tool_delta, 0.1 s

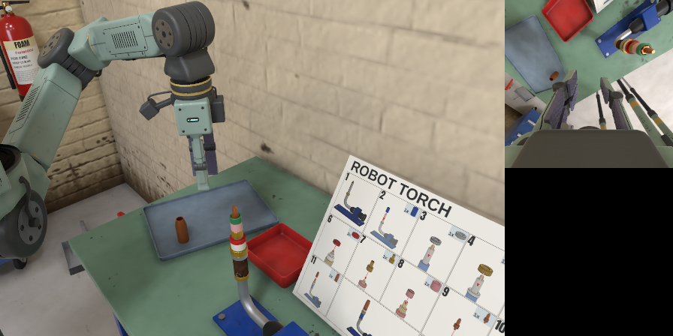R -110 388 644, 0 100 0, 5 0 -100, 39. Base. Camera 673, -3 51 86, 100 7 0

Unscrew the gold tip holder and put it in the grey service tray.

R524542475500500508500 B500500500
